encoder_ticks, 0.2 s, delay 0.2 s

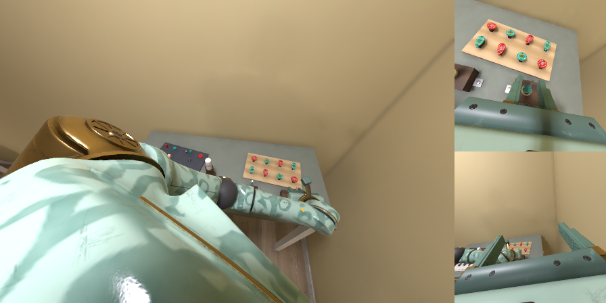R joints -18 33 37 141 -102 63 -49, 355 -279 444, 75 66 -7, 66 -75 1, 110. L joints 32 -2 -63 71 17 -115 -46, 476 58 92, 57 45 -68, 62 -79 0, 30. Torso joints 531. Base. Head 45 50. Camera 74 55 685, 45 46 -77, 71 -70 0
1845,2420,2466,3654,888,2766,1494,110,2409,2021,1329,2852,2246,743,1530,30,531,0,0,2048,2564,2616

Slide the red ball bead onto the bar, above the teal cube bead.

1845,2420,2466,3656,886,2765,1496,110,2360,2053,1455,3082,2292,538,1478,30,531,0,0,2048,2562,2616
